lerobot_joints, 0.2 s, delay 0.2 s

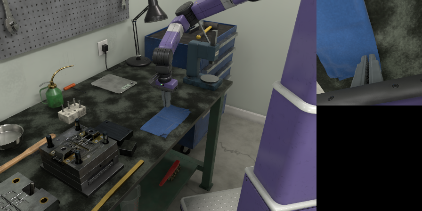R joints -31 66 -117 108 -120 84 14, 356 364 37, 12 -13 -98, 71 71 0, 4. Torso joints 607. Camera -808 672 734, 84 -19 -51, -22 -98 1
{"j1.pos": -31.3, "j2.pos": 65.8, "j3.pos": -116.9, "j4.pos": 107.9, "j5.pos": -119.8, "j6.pos": 84.4, "j7.pos": 14.0, "grip.pos": 4, "t1.pos": 607.0}

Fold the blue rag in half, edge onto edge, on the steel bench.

{"j1.pos": -31.5, "j2.pos": 67.8, "j3.pos": -121.8, "j4.pos": 116.1, "j5.pos": -121.2, "j6.pos": 89.9, "j7.pos": 17.7, "grip.pos": 41, "t1.pos": 606.9}
